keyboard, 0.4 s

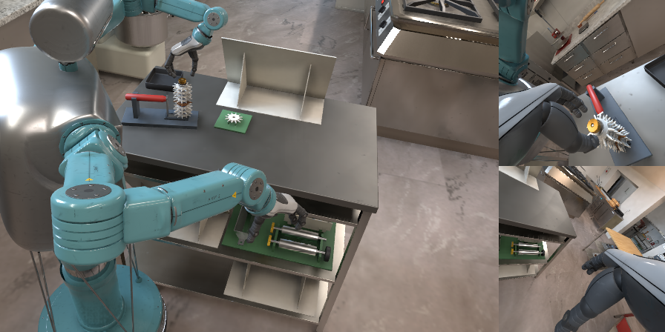R 117 708 601, 0 100 0, 88 0 47, 96, tips 15 -12 123, 21 106 124, 4 106 125. L -165 702 1268, 0 100 -1, 98 0 19, 46, tips 15 -16 124, 24 -77 125, 6 -77 125. Base. Camera 904, 6 66 75, 100 -9 0

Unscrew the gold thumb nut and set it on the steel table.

L> a2 f7 s1 x5 thumb 0 -5 0 index 0 4 0 middle 0 4 0
